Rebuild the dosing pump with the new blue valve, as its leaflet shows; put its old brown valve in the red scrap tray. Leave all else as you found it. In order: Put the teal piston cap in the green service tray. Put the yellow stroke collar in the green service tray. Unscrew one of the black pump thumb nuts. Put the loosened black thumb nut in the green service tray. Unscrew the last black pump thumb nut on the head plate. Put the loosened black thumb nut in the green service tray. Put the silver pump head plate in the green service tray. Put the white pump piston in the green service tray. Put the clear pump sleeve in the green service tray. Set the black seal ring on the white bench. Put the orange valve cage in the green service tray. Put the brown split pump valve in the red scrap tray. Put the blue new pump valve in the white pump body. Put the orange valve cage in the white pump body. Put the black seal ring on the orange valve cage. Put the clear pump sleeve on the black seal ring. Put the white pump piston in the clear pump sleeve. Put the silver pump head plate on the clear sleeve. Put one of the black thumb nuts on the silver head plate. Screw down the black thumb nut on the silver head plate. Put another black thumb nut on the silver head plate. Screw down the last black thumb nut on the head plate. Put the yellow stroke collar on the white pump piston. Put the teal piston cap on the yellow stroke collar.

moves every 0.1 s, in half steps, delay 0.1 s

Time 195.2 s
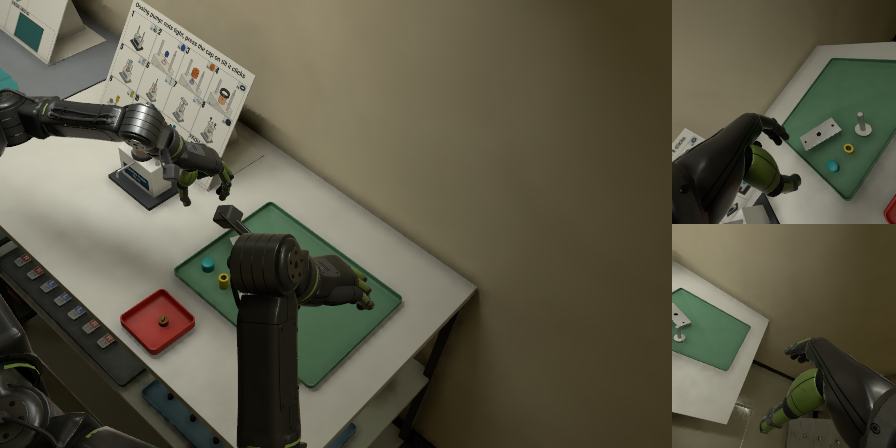C547 R518697390501600500576500565096t515488623i521606624m504606625r487607622l472604602e502701321 L469756492500600500409500459054t515488625i524419626m507418626r490460566l479461559e376727508

L562524417500516498500e576512472
L562526417500518500500e575510468
L560528420500518500500e571512465
L555532426500516498500e563516464
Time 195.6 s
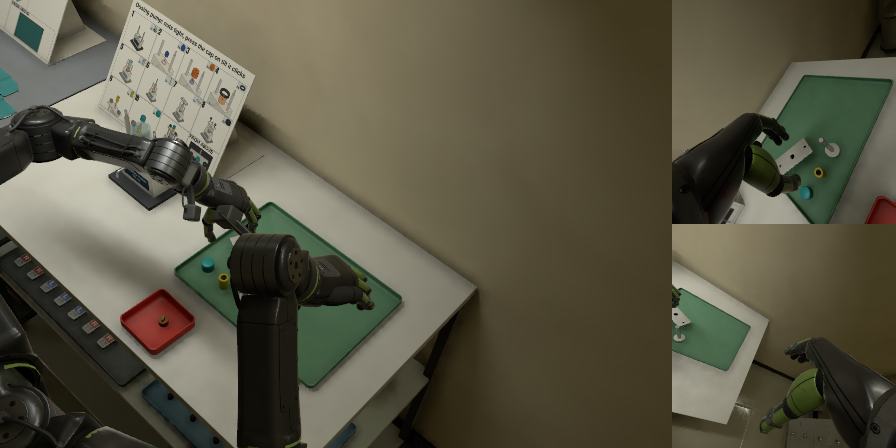C547 R518697390501600500576500565096t515488623i521606624m504606625r487607622l472604602e502701321 L484763473499600500404499471054t515488625i524419626m507418626r490460566l479461559e393729502

L533534450500512498500
L514534479500508498500
L502522496500504498500
hold
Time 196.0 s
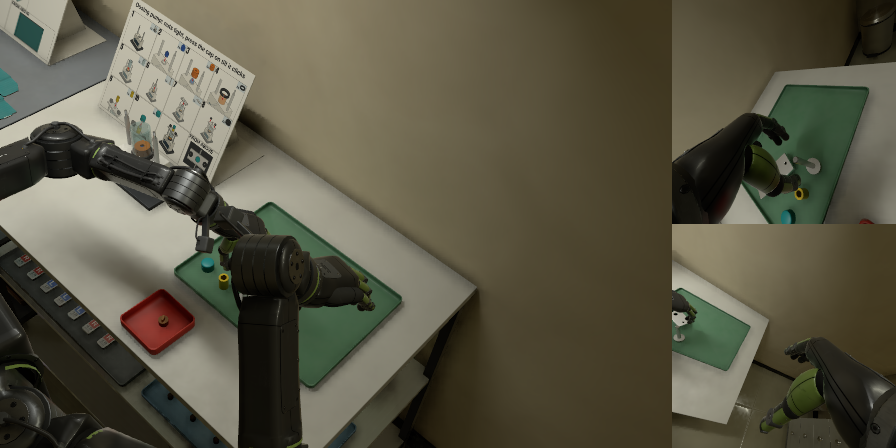C547 R518697390501600500576500565096t515488623i521606624m504606625r487607622l472604602e502701321 L489770466500600500403500477054t515488625i524419626m507418626r490460566l479461559e397733498

L496498500
hold
hold
L498498500
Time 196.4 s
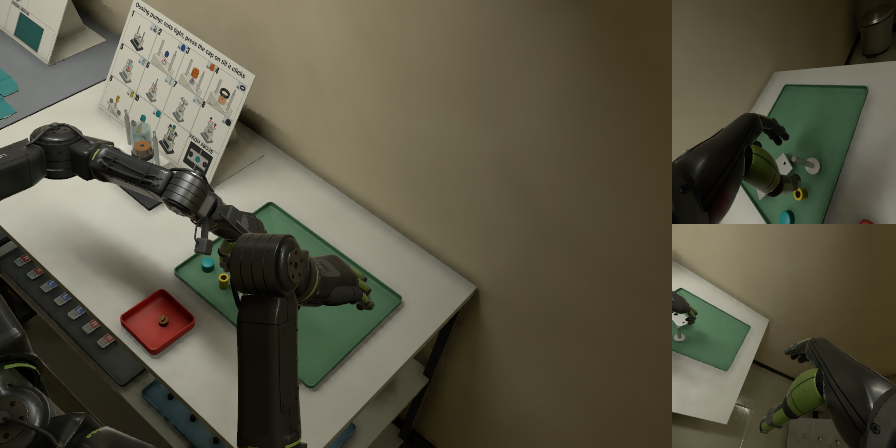C547 R518697390501600500576500565096t515488623i521606624m504606625r487607622l472604602e502701321 L489770466500600500403500477054t515488625i524419626m507418626r490460566l479461559e397733498

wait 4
L496498500
hold
L496498502
hold
hold
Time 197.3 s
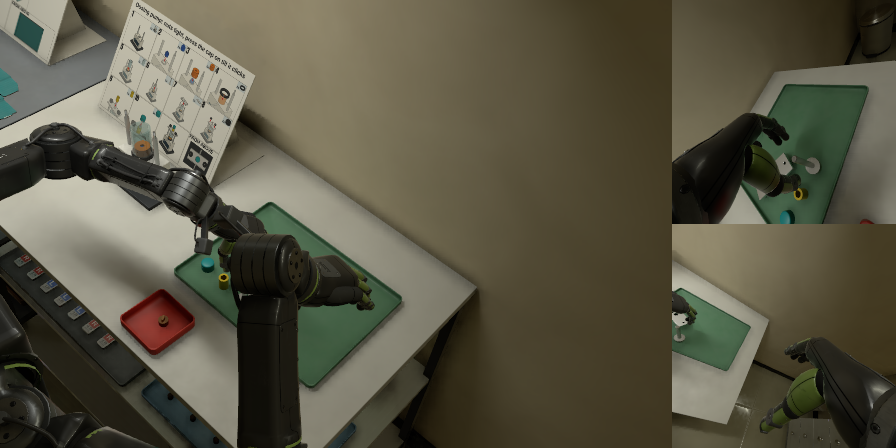C547 R518697390501600500576500565096t515488623i521606624m504606625r487607622l472604602e502701321 L489770467500600500403500477054t515488625i524419626m507418626r490460566l479461559e397733498

hold
L498510500t500488500i500512500m500513500
L498522500
L498530500t500489500i500512500m500513500
L496532500t500496500i500506500
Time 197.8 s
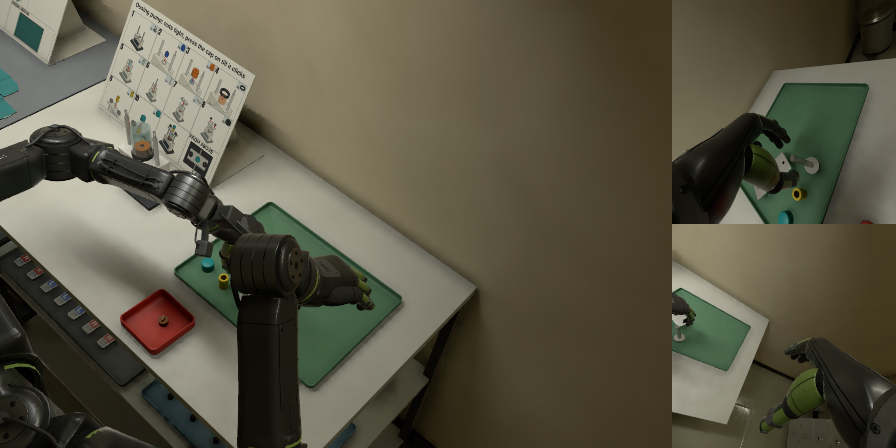C547 R518697390501600500576500565096t515488623i521606624m504606625r487607622l472604602e502701321 L489773467500600500403500477033t515478625i524429626m507430626r490460566l479461559e396735498

L496528500t500496500i500504500
L498520500t500500499m500502499
L498508500t500495499i499504499m499503499r500500499
Lt500498500i500501500m499500500r500501500
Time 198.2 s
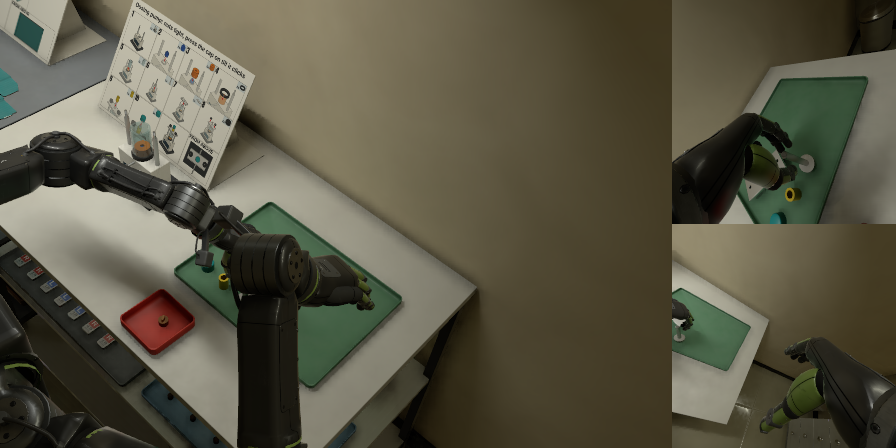C547 R518697390501600500576500565096t515488623i521606624m504606625r487607622l472604602e502701321 L489779467500600500403500477025t515474624i524434626m507435625r490460566l479461559e396738497

Lr500500501
Lm500499500r500500501
Lt500495500i500505500m501505500
L496500500i500506500
Lt500495500i500506500m500505500
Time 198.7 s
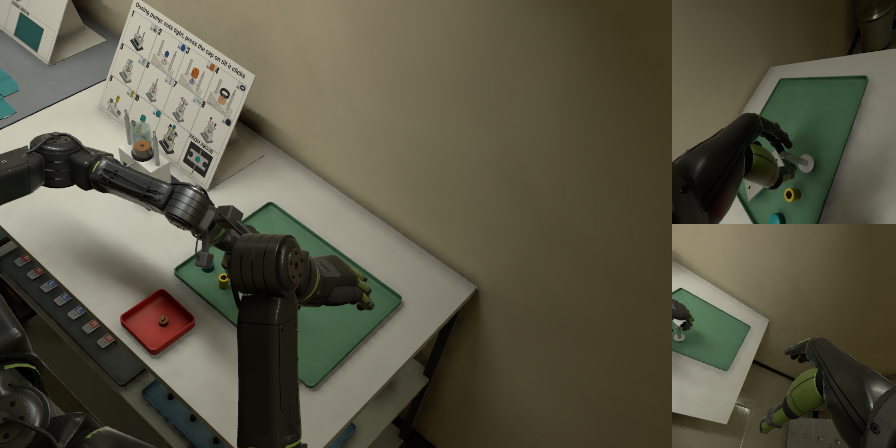C547 R518697390501600500576500565096t515488623i521606624m504606625r487607622l472604602e502701321 L489779467500600500403500477015t515469624i524439626m507438626r490460566l479461559e396738497

L498500500t500495500i500506500m500506500
Lt500496500i500506500m500506500
Lt500495500i500506500m500506500
Lt500499499m500501499
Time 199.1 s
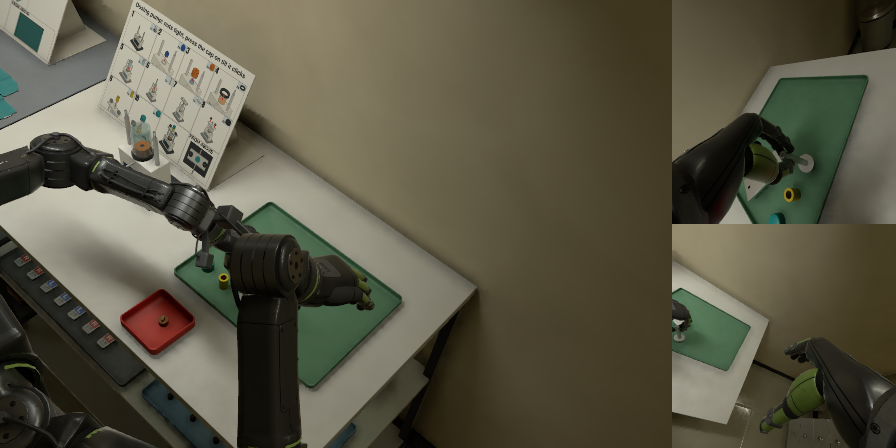C547 R518697390501600500576500565096t515488623i521606624m504606625r487607622l472604602e502701321 L489779467500600500403500477006t515465625i524444626m507444626r490460566l479461559e396738497

Lt500494498i499503498m499502498r500500499
Lt501490496i498504497m499504497r500500497l500500498
Lt501489497l501500497
Lt501492498i499503499m500503499r500500497
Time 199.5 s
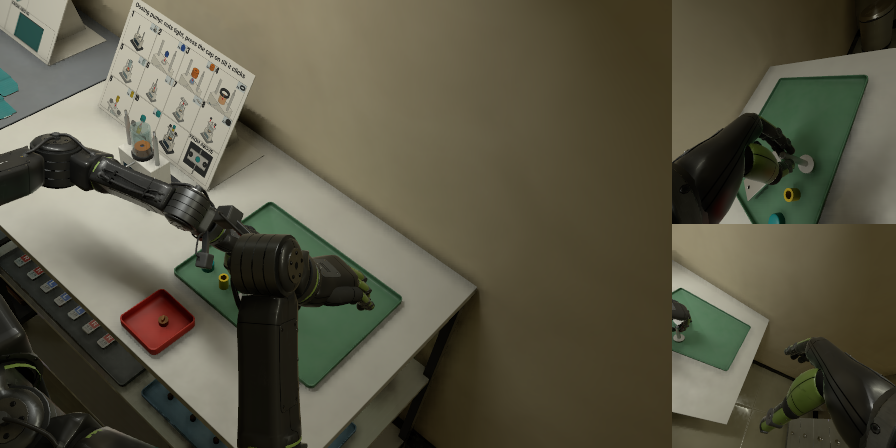C547 R518697390501600500576500565096t515488623i521606624m504606625r487607622l472604602e502701321 L489780467500600500403500477004t515464624i524446625m506444625r490460565l478461558e396738497

Lt501493498r500500497l501499498
Lr500500497l500500498
L496494500m500504498r500500497l500500498
L496478500r500500497l500500498
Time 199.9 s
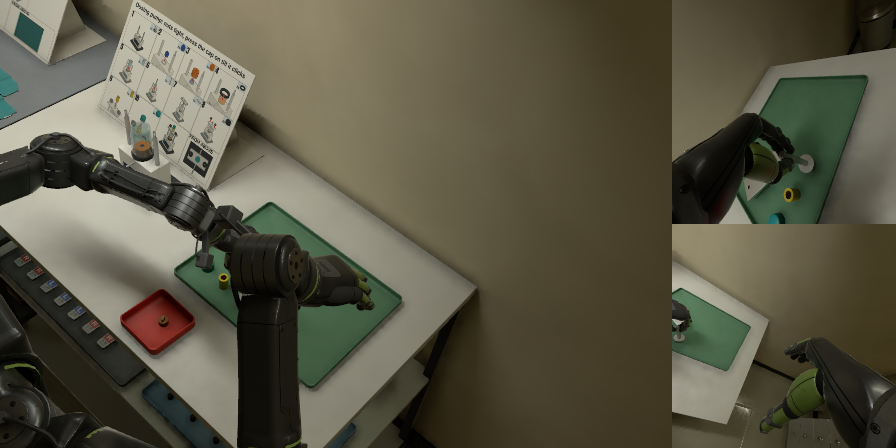C547 R518697390501600500576500565096t515488623i521606624m504606625r487607622l472604602e502701321 L489779467500600500403500477004t515463624i524445626m506444625r490460561l479460555e396738497

L496460504500498500500i499505498l500499498
L485438516500494500500r500499497l500499498
L473424531500490500500t501492497l500499498e486460521
L461426548500486500500t501490497m500505498e469458529
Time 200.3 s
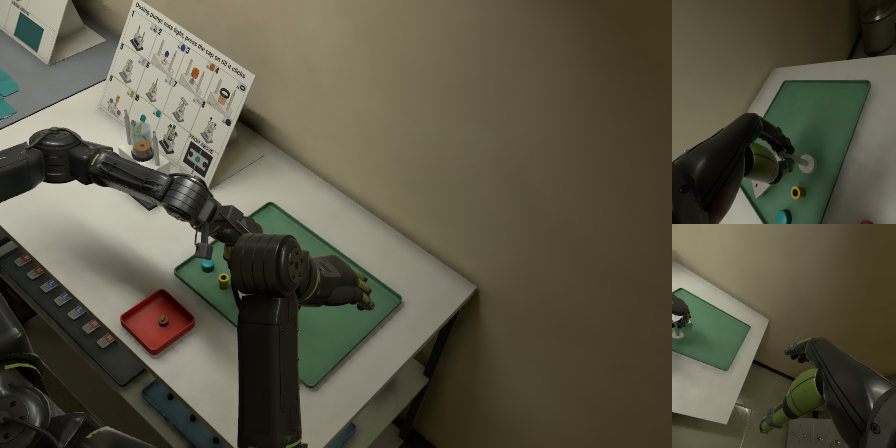C547 R518697390500600500576500565096t515488623i521606624m504606625r487607622l472604602e502701321 L487770469500600500403500474004t515463624i524446625m506444625r490459558l479459553e394732500

L450434561500486500500r499499499l500499499
L444438568500488500500i498505498
L442440568500488500500r500498499
L444442568500486500500
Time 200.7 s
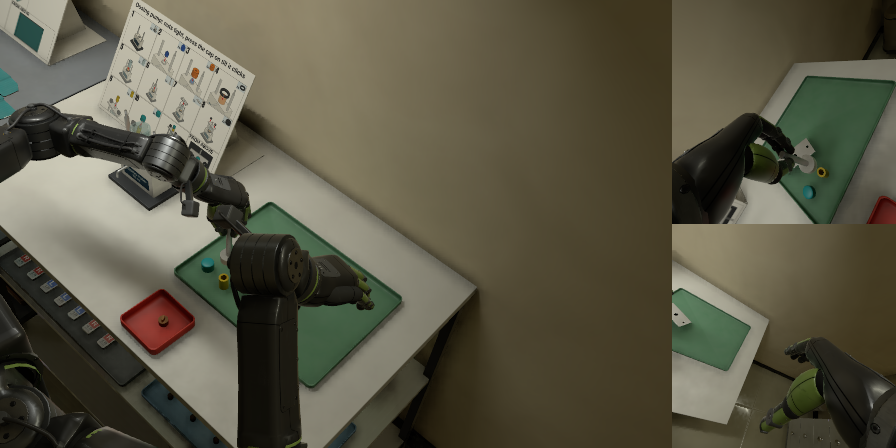C547 R518697390501600500576500565096t515488623i521606624m504606625r487607622l472604602e502701321 L477756483500600500406500465003t515463624i524445625m506444625r490459557l478458551e383726506

L444444568500486500500
L443446570500488502500
L443446570500488502500e445470515
L441448572500486500500e447472511
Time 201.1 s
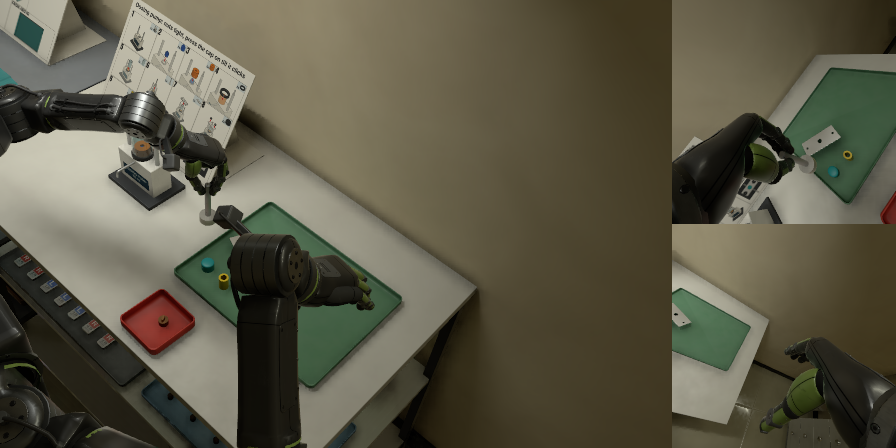C547 R518697390501600500576500565096t515488623i521606624m504606625r487607622l472604602e502701321 L465744498500600500410500455003t515463624i523445625m506444625r490457556l478458551e371720510

L441448572500486500500e447476509
L441452572500486500500
L441456572500486500500
L441454574500486500500
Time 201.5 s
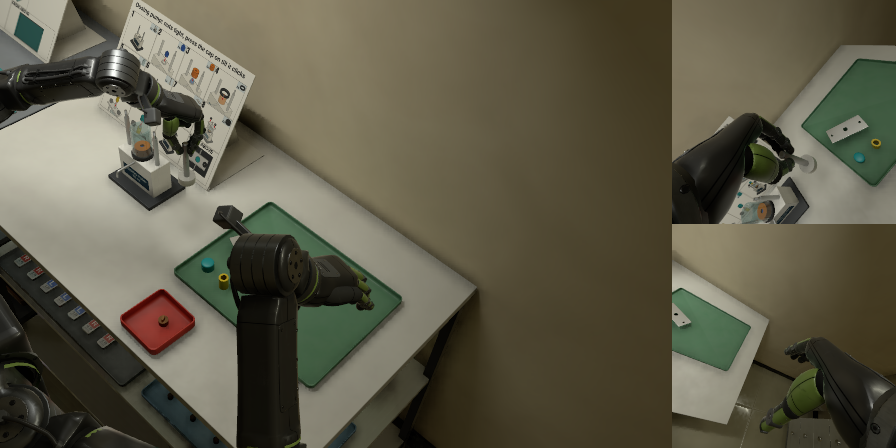C547 R518697390501600500576500565096t515488623i521606624m504606625r487607622l472604602e502701321 L452733514500600500416500446003t515463624i523445625m506444625r490457556l478458551e360715512

L439456574500486500500
L439458574500486500500
L439462574500486500500
L437464577500484500500
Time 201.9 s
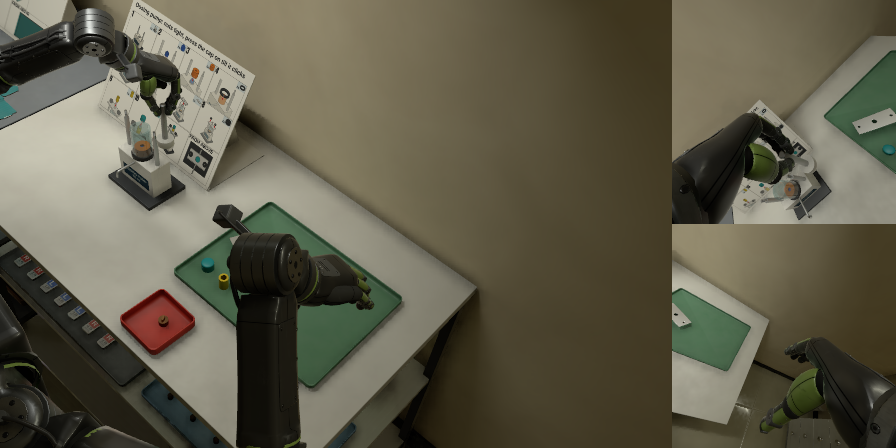C547 R518697391501600500576500565096t515488623i521606624m504606625r487607622l472604602e502701321 L439725531500600500422500437003t515463624i523445625m506444625r490457556l478458551e351712512

L439472574500484502500e474484497
L446500566502484502500e465494495
L455530555502482500500
L471542533500486500500
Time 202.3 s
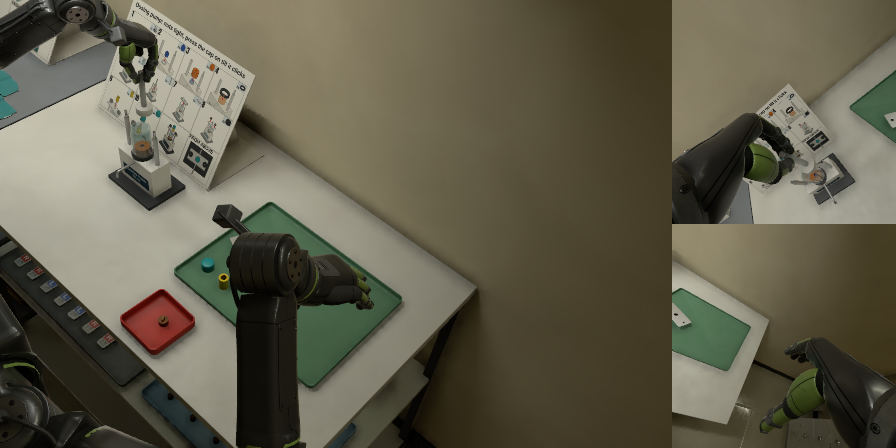C547 R518697391501600500576500565096t515488623i521606624m504606625r487607622l472604602e502701321 L427722547500600500430500428003t515463624i523445625m506444625r490457556l478458551e344711511

L489538511500492500500
L498520500
L500504498
hold
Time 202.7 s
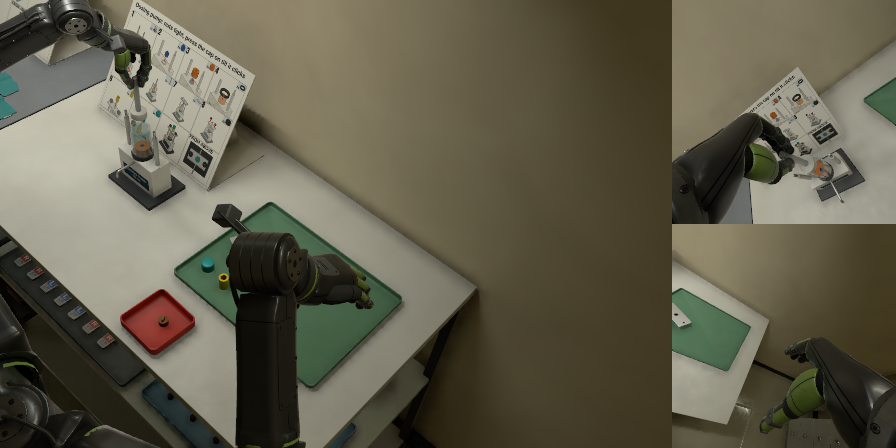C547 R518697391501600500576500565096t515488623i521606624m504606625r487607622l472604602e502701321 L425729550500600500434500425003t515463624i523445625m506444625r490457556l478458551e342713511

Lt500490497
L498498498
hold
hold
